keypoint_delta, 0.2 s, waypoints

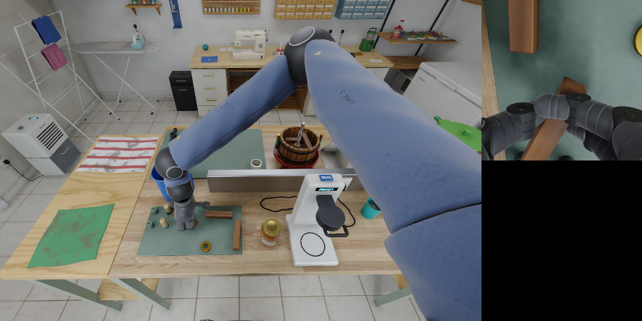R -206 756 392, -8 99 10, -4 10 -99, 1, tips 0 -24 177, 15 -14 156, -15 14 180. Base. Head 0 46. Camera 809, 0 72 69, 100 0 0

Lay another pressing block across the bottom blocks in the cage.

R512457511499500493502500502t500513496i500500500m500482493 B500500500
